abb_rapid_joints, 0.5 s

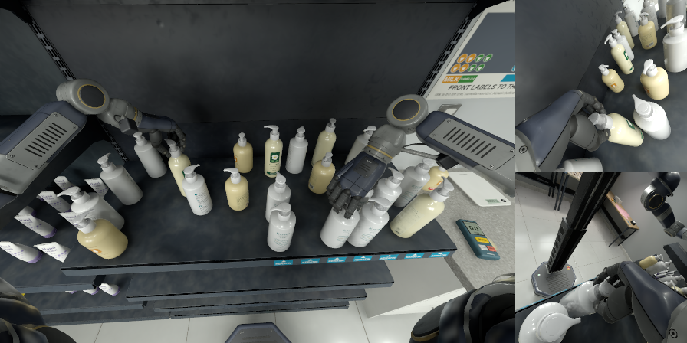R joints 64 95 -87 91 133 -98 -96, 373 -247 183, -1 1 -100, -60 80 2, 22, tips 13 30 123, 28 68 126, 4 65 125, -12 61 121, -27 63 109. L joints 52 87 -72 77 98 -71 -23, 577 229 214, 2 -2 -100, -69 72 -2, 23, tips 15 -29 124, 23 -69 125, 4 -66 125, -13 -61 121, -28 -63 109. Torso joints 833. Base. Camera 114 -5 595, 69 -4 -72, -5 -100 0
T_ROB_R: MoveAbsJ [63.7,94.9,-87.3,91.0,132.6,-97.6,-95.7], vmax, fine, tool0;
T_ROB_R: g_MoveTo 21.7;
T_ROB_R: Set_thumb [12.5,29.9,123.0];
T_ROB_R: Set_index [28.4,67.8,125.9];
T_ROB_R: Set_middle [4.4,65.3,124.6];
T_ROB_R: Set_ring [-12.5,60.6,121.2];
T_ROB_R: Set_little [-27.5,62.9,108.9];
T_ROB_L: MoveAbsJ [52.3,87.2,-72.4,77.5,97.7,-70.8,-22.8], vmax, fine, tool0;
T_ROB_L: g_MoveTo 23.1;
T_ROB_L: Set_thumb [15.3,-29.3,123.6];
T_ROB_L: Set_index [22.8,-68.5,125.5];
T_ROB_L: Set_middle [4.5,-66.4,125.4];
T_ROB_L: Set_ring [-12.5,-61.1,121.2];
T_ROB_L: Set_little [-28.0,-62.8,109.4];
Set_torso [832.8];
Set_base [0.0,0.0,0.0];

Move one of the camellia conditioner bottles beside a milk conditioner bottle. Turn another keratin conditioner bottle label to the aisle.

T_ROB_R: MoveAbsJ [65.2,95.1,-87.1,91.2,132.8,-97.3,-95.0], vmax, fine, tool0;
T_ROB_R: g_MoveTo 4.8;
T_ROB_R: Set_thumb [20.3,67.1,105.1];
T_ROB_R: Set_index [20.3,37.8,112.9];
T_ROB_R: Set_middle [4.5,55.9,120.9];
T_ROB_R: Set_ring [-12.5,60.4,121.2];
T_ROB_L: MoveAbsJ [62.3,83.5,-67.2,80.2,108.8,-86.3,-48.4], vmax, fine, tool0;
T_ROB_L: g_MoveTo 8.3;
T_ROB_L: Set_thumb [20.8,-68.0,104.4];
T_ROB_L: Set_index [20.0,-42.1,115.2];
T_ROB_L: Set_middle [4.8,-52.0,119.7];
T_ROB_L: Set_ring [-12.5,-61.0,121.2];
Set_base [0.1,0.1,0.0];
